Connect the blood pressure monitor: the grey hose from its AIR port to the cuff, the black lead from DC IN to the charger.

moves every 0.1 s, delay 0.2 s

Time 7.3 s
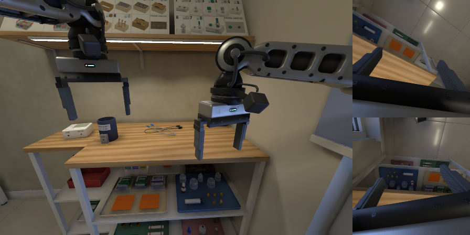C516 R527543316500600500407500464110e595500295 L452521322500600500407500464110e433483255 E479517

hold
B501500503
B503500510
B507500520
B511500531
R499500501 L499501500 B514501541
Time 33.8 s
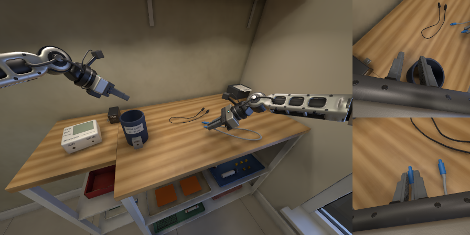C535 R537589358432571520528500596011e611528290 L447553362550570551571500430029e390519268 E488535

R482475464499512500500e515499477
R482475463499513500500e512499480
R482476463499513500500
R482477465500513501500
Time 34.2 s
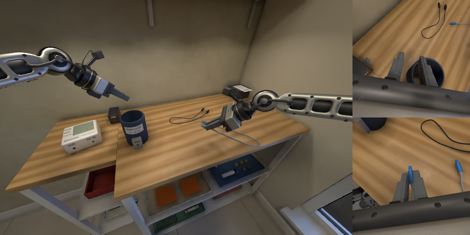C535 R529576342437571532545500589011e618525279 L447553362550570551571500430029e390519268 E488535

R484480469500511501500
R489485477499508500500
R493491486499505500500
R496496494500503500500
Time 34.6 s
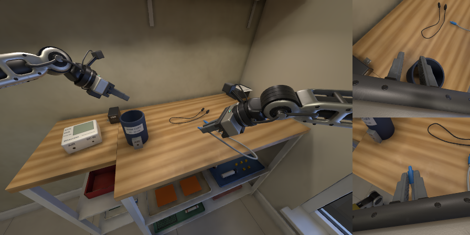C535 R523568330442570541557500582011e620525276 L447553362550570551571500430029e390519268 E488535

R499499498
hold
hold
hold
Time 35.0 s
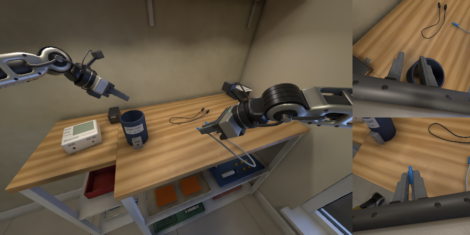C535 R522567327444571543560500580011e619523277 L447553362550570551571500430029e390519268 E488535

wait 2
B500500501
B500500508
B500500521
R499500500 L499501500 B500500536
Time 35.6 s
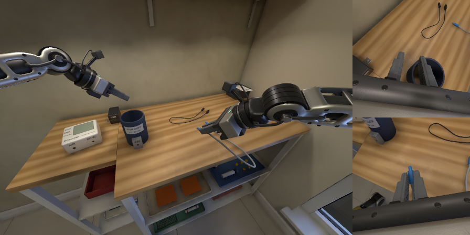C535 R522567327444571543560500580011e619524276 L447553362550570551571500430029e390519268 E488535

B500500550
R499500500 L498500500 B500500561
R499500500 B500500568
B500500572
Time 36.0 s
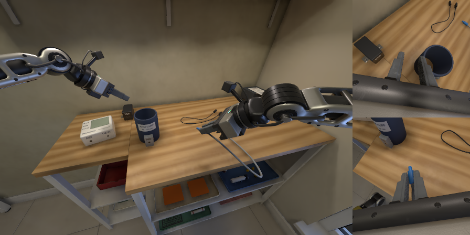C535 R522567327444571543560500580011e619523277 L447553362550570551572500430029e390519268 E488535

L500500499 B500500573
B500500570
B500500563
B500500553
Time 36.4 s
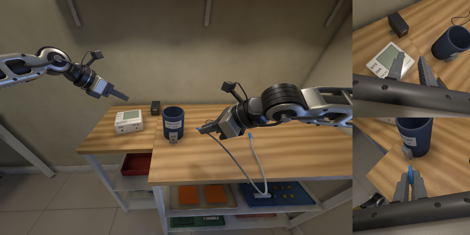C535 R521567328444571543560500580011e619523277 L446553362550570551572500430029e390519268 E488535

B500500541
L501500501 B500500527
B500500512
R502500500 L502500501
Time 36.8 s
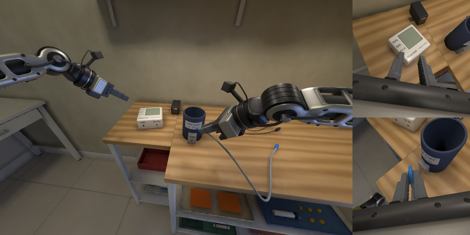C535 R521567328444571543560500580011e619523277 L446553362550570551571500430029e390519268 E488535

L502500500
hold
hold
hold
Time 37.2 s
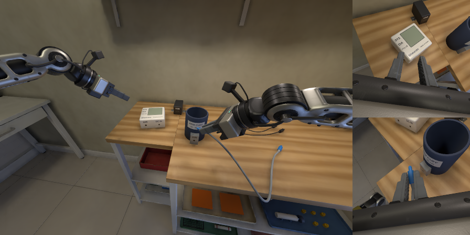C535 R522567327444571543560500580011e619524277 L447553362550570551571500430029e390519268 E488535

hold
R495501501500502500500
R488502503500504500500
R476505506500506500500
R467507508500509500500
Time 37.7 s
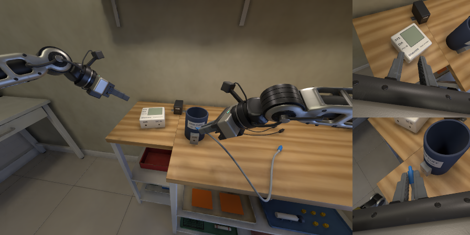C535 R519567328445571544562500578011e617522280 L447553362550570551572500430029e390519268 E488535

R461508510500512500500
R458507510500513500500e448484547
R456508510500513501500e443488543 L501502502
R457508510500513501500e441493536 L502506507
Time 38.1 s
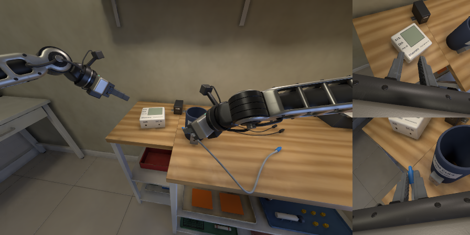C535 R504571332453571552574499567011e600515298 L447553362550570551572500430029e390519268 E488535

R458509512500514501500 L506515517
R459511514500515500500 L509523528
R461514516500516500500 L512530535
R463516518500517500500 L512533538
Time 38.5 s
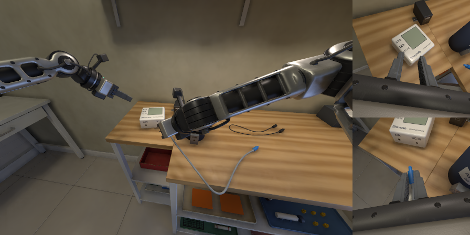C535 R485575337464571561586500551011e573514312 L449559369550570551571500430029e395522274 E488535

R465518520500518500500e440512508 L512531534
R467520522501519500500 L512529528500500501500
R470520522501518500500 L510524519
R475520521500516501500 L509520512
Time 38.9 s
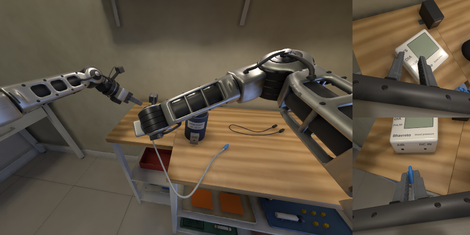C535 R472581344479571567595500530011e554518316 L454570381550571550571500430029e406529283 E488535

R484518519500511501500 L506514508
R492515516500505500500 L504509505
R498511512 L502504502
R500507508
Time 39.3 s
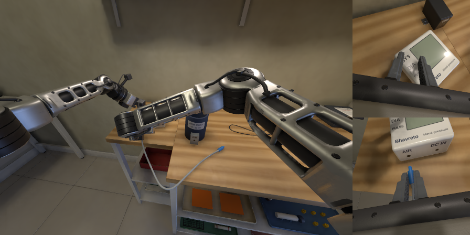C535 R462590353493571570600500510011e534527314 L457578387549571550571500430029e416535288 E488535

R500504503500500500500
R500501501 L500500500
hold
hold
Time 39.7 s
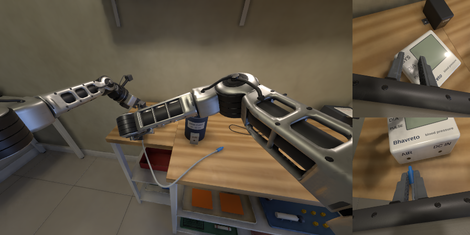C535 R462592355493571570600500509011e533529315 L457579387549571550571500430029e416536288 E488535

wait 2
L501502500
R500500502 L501506500
R500500504 L501510500500501500500
R500500505 L500512501
R499500505 L501512501
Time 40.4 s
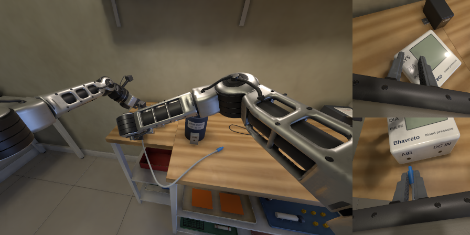C535 R462592356493571570600500510011e534529315 L457581387549571550571500430029e416537289 E488535

R499500506500501500500 L500513500
R499500507 L500518500
R500501508 L500522499
R499501509 L499523497
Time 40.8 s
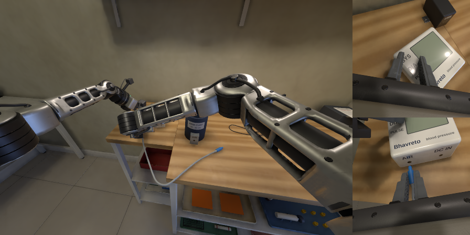C535 R462592358494571570600500509011e533530315 L458582388551569551571500429029e417539289 E488535

R499502511 L498524495
R499502511 L499524494
R499501514 L499524494
R499501517
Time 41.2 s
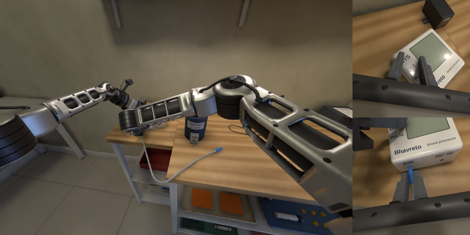C534 R461592361494571570600500509011e532530315 L458582387552568552571500430029e415539289 E488535

R500501520 L498524498
R501501517
R503501515
hold
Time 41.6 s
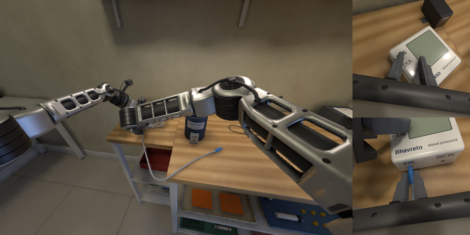C534 R460592363493572569600500510011e532531315 L458582387552568553571501430029e414539288 E488535

hold
hold
R503502512 L499524500
R503502510 L498524502
R502502506 L498524503
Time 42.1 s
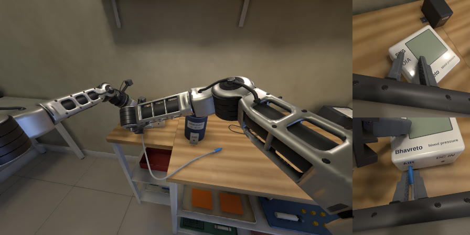C534 R460592363493572569600500510011e532531315 L458582387552568553571500430029e414539289 E488535

R502501502 L499524503
R501501500
R500502499 L499524499
hold
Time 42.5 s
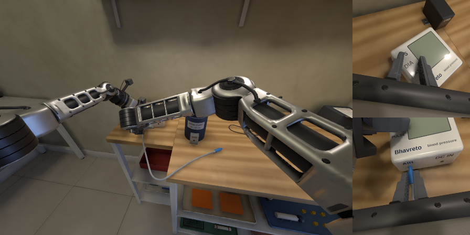C534 R461591363494571571600500509011e532531315 L458582388552568552571500430029e416539289 E488535

hold
R499502501
hold
hold
hold
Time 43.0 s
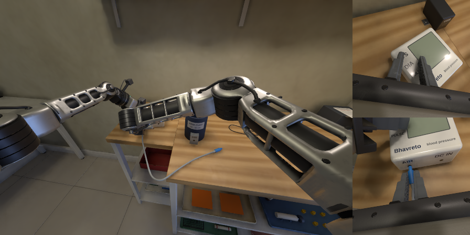C534 R460591362494571571600500509011e532531315 L458582388552568552571500430029e416539289 E488535

R499503503
hold
R500503503
hold
hold
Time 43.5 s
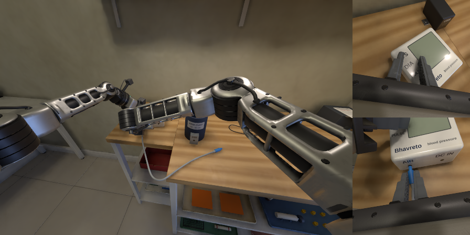C534 R460592362494571571600500509011e531531315 L458582388552568552571500430029e416539289 E488535

hold
R499502502
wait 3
R499503501
R499503501499501499500
R499503501499502499500
hold
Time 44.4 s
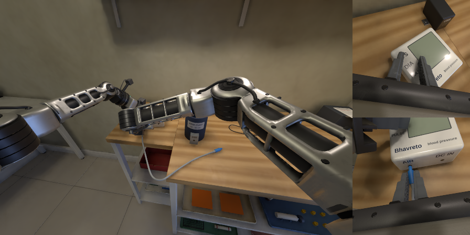C534 R460592362495571570600500508011e531531315 L458582388552568552571500430029e416539289 E488535

R499503502499501499500
R500502504
R499502506 L498524497
R499502508 L498524495
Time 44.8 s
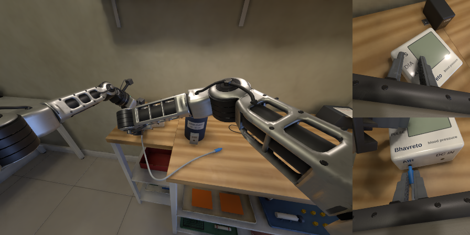C534 R460592362496571570600499507011e530531314 L458582388552568552571500430029e416539289 E488535

R499502509 L499524494
R499502512 L499524494
R499502514 L498524495
R499502515 L497524496
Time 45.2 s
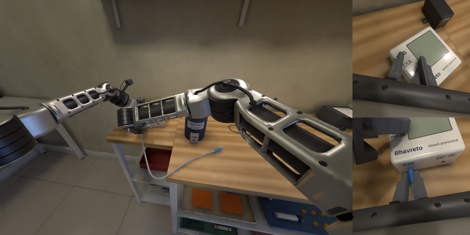C534 R460592364497572569600498506011e529532314 L458582387552568552571500430029e415539289 E488535

R499502516 L498524497
R499502513
R499502514502500501500
hold
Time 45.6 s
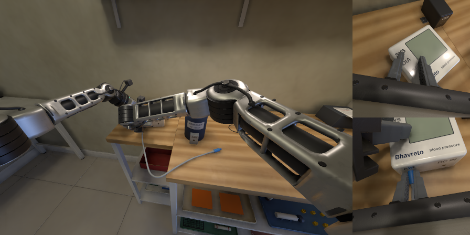C534 R460592366497573569600498506011e528532314 L458582386552568553571501430029e413539288 E488535

hold
R500502508 L499524501
R500502506 L499524503
R500502503 L499524503
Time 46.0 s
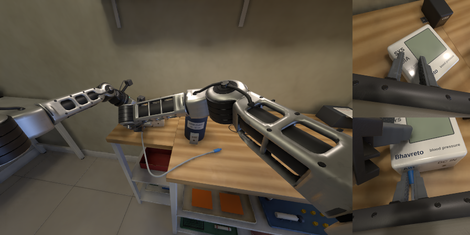C534 R459592367497573569600499506011e528533314 L458582386552568552571500430029e413539288 E488535

R500502501 L498524502
R500502500
hold
hold
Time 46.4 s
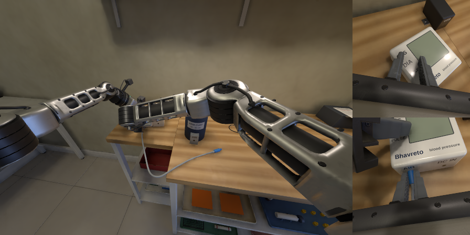C535 R460592366496571570600499506011e529532314 L458582388552568552571500430029e416539289 E488535

R500502501500500499517 L499517498
R500502502 L499510498
L499502499
L499494499
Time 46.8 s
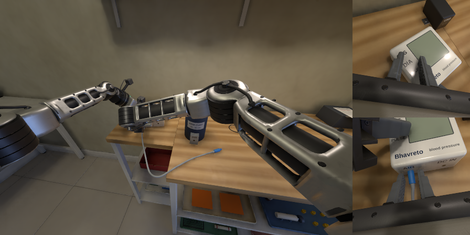C535 R460592366497571570600498506028e529532314 L458582388551569551571500429029e416539289 E488535

L500492500
hold
hold
hold
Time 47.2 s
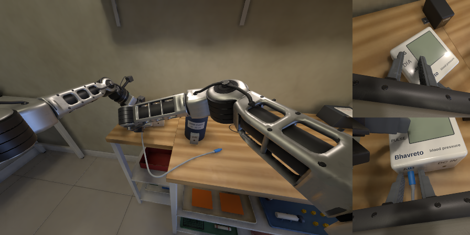C535 R460592366497571570600498506028e529532313 L458580387550571550571500429029e417537289 E488535

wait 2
R500500498e499497500
Re500494499
R501500499
hold
